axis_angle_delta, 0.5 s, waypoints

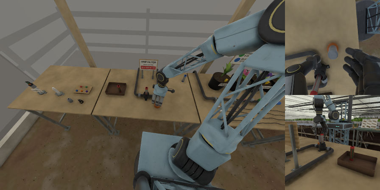R 489 133 125, 0 0 -100, -97 24 0, 75, tips 0 -50 176, 30 48 178, 0 48 178, -30 47 178. Camera 12 213 817, 58 8 -81, 13 -99 0

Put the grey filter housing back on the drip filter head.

position: 0.0 -0.2 -4.4; rotation: 0.03 0.63 -0.77 0.1; gripper: 3.9; thumb: 0.0 1.9 0.0; index: 0.0 -2.0 0.0; middle: 0.0 -2.0 0.0; ring: 0.0 -2.0 0.0
